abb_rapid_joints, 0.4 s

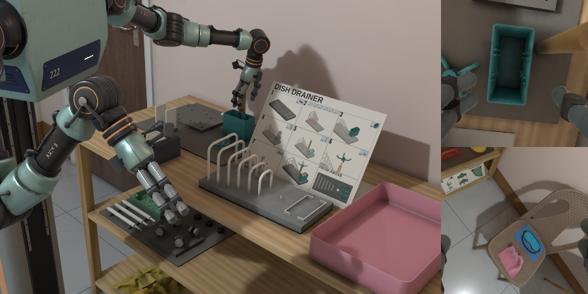R joints 8 14 137 6 -104 62, 504 -285 1112, 65 -9 -75, 41 -79 45, 126, tips 0 -75 146, 12 74 147, -12 74 147. L joints 10 62 53 51 -89 -141, 331 733 931, -19 9 -98, 35 94 2, 75, tips 0 47 146, 12 -46 147, -12 -46 147. Torso joints 810. Base. Camera 837 -999 1606, -29 85 -43, 94 33 1
T_ROB_R: MoveAbsJ [7.8,13.9,136.7,6.5,-103.6,61.7], vmax, fine, tool0;
T_ROB_R: g_MoveTo 126.1;
T_ROB_R: Set_thumb [0.0,-74.9,145.6];
T_ROB_R: Set_index [11.5,73.7,146.7];
T_ROB_R: Set_middle [-11.5,73.7,146.7];
T_ROB_L: MoveAbsJ [9.8,62.4,53.5,51.4,-88.6,-141.4], vmax, fine, tool0;
T_ROB_L: g_MoveTo 75.5;
T_ROB_L: Set_thumb [0.0,46.7,145.8];
T_ROB_L: Set_index [11.5,-45.9,146.8];
T_ROB_L: Set_middle [-11.5,-45.8,146.8];
Set_torso [810.4];
Set_base [0.0,0.0,0.0];

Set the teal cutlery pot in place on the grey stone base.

T_ROB_R: MoveAbsJ [7.9,13.9,136.6,6.5,-103.6,61.6], vmax, fine, tool0;
T_ROB_R: Set_index [11.5,73.6,146.8];
T_ROB_R: Set_middle [-11.5,73.6,146.8];
T_ROB_L: MoveAbsJ [7.6,62.1,52.5,53.2,-86.0,-145.8], vmax, fine, tool0;
T_ROB_L: g_MoveTo 75.9;
T_ROB_L: Set_thumb [0.0,47.0,145.8];
T_ROB_L: Set_index [11.5,-45.6,146.5];
T_ROB_L: Set_middle [-11.5,-45.5,146.5];
Set_base [0.0,-0.1,0.0];
